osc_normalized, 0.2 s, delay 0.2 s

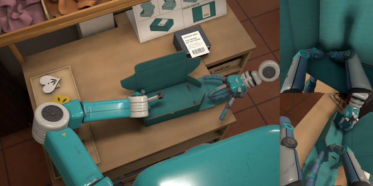R 358 -169 100, 10 84 -53, 99 -11 0, 126, tips 0 -90 114, 10 0 123, 0 81 119, -10 0 123. L 464 82 20, 46 -14 -88, -64 -73 -23, 10, tips 0 14 120, 17 0 120, 0 -9 119, -10 0 120. Base. Camera -56 225 1168, 43 -13 -89, -33 -94 -2

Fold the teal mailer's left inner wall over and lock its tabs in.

[-0.106, 0.151, 0.016, 0.003, 0.000, -0.013, -1.00, 0.000, 0.000, 0.000, 0.000, 0.000, 0.000, 0.000, 0.000, 0.000, 0.000, 0.000, 0.000, 0.000, 0.000, 0.000, 0.000, 0.000, 0.000, 1.00, 0.000, 0.000, 0.000, 0.000, 0.000, 0.000, 0.000, 0.000, 0.000, 0.000, 0.000, 0.000, 0.000, 0.000, 0.000]
